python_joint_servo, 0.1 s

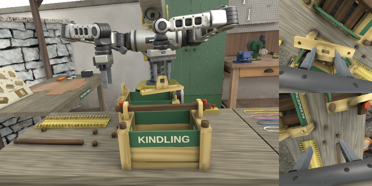R joints 109 46 -105 100 -78 87 140, 452 -208 256, 0 0 -100, 100 4 0, 69. L joints 105 19 -96 99 -77 86 -81, 405 20 260, 1 0 -100, 34 -94 0, 47. Torso joints 458. Base. Camera 1173 2 433, -95 -10 -30, -9 99 -7
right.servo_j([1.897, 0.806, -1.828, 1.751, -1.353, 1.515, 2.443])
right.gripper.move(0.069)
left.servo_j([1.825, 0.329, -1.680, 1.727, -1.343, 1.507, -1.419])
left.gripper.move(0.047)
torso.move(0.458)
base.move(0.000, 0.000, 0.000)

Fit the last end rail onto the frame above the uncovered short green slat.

left.servo_j([1.854, 0.384, -1.692, 1.857, -1.325, 1.493, -1.064])
left.gripper.move(0.038)
